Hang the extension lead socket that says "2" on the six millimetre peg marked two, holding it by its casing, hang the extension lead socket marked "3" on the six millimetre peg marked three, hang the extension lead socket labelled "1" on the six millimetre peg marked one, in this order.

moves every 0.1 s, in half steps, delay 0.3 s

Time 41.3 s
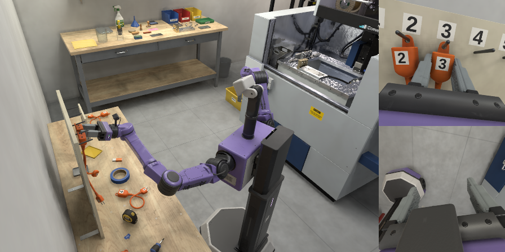C536 R607770713500600500565500576094e609688634 L384684492419464454451500587040e484730459

L510500504
L524500512
L546500525
L565502536
L580506544
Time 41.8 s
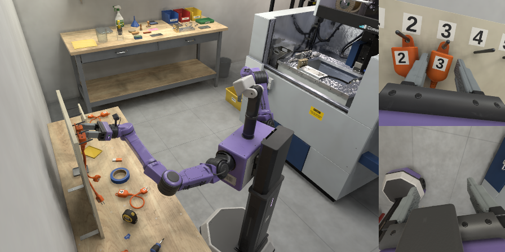C536 R607770713500600500565500576094e609688634 L384685492419464454451500587052e484730459

L585510547
L587512549
L585516550
L578516546
L567516537
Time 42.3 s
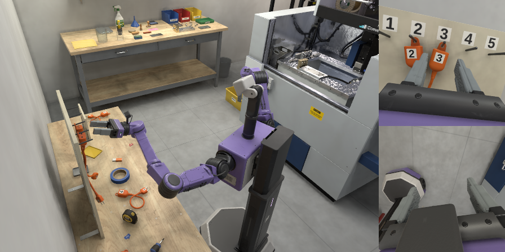C536 R607770713500600500565500576094e609688634 L398686500418464455452500587052e485732457

L547510526
hold
hold
hold
hold
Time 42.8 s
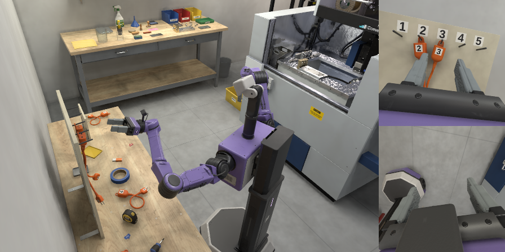C536 R607770713500600500565500576094e609688634 L413689509418464455452500587052e485732458

hold
hold
hold
hold
hold
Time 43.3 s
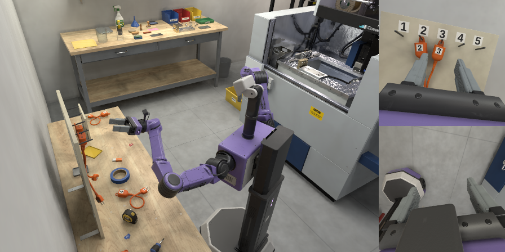C536 R607770713500600500565500576094e609688634 L414689509419464455451500587052e485732458

hold
hold
hold
hold
B502500499
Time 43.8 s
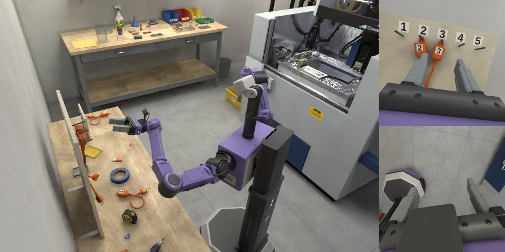C536 R607770713500600500565500576094e609688634 L414689509419464454451500587052e485732458

B507500496
B515500491
B524500486
B532499481
B540499476
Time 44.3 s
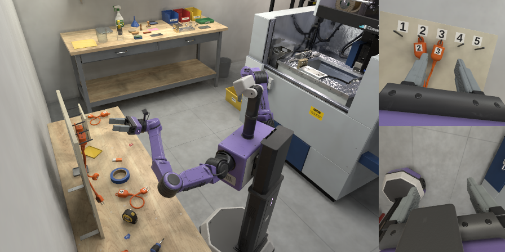C536 R607770713500600500565500576094e609688634 L414689511418464455452500588052e483732459

R501502501 L499500504 B547499473
B553499470
L499502504 B558498465
B563498461
B567498460
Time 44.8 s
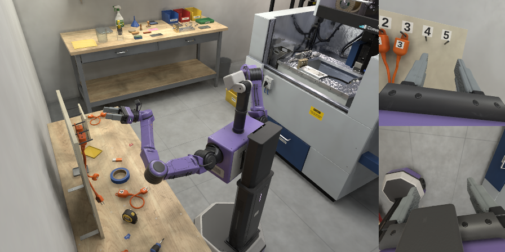C536 R608770724500600500571500570094e603688645 L398689538415464462459500591052e464732481

B569497458
B570497456
B571497458
B570497459
B568497459
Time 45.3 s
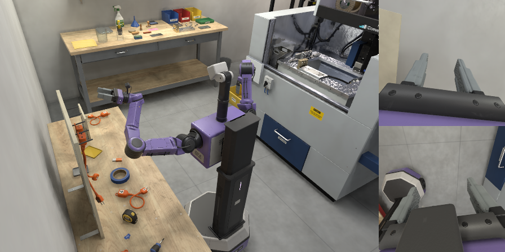C536 R610770745500600500581500559094e594688667 L376689591410464474473500596052e433732525

B565498462
B562498464
B557498465
B551498468
B544499474
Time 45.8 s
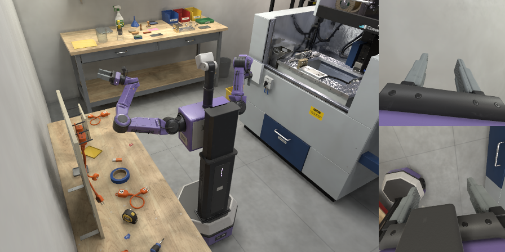C536 R616770766500600500589500546094e588688692 L361689651407464489488500599052e406732576

B536499479
B529499483
R500498497 L500498492 B521499487
L500498494 B512500493
R499498499
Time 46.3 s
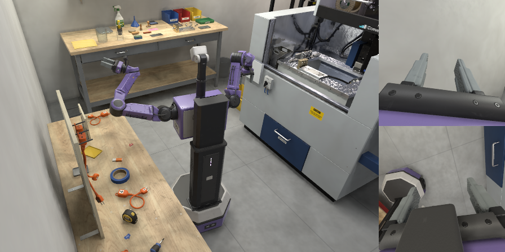C536 R622770781500600500593500536094e587688709 L356689695407464499499500600052e393732615

hold
hold
hold
hold
hold
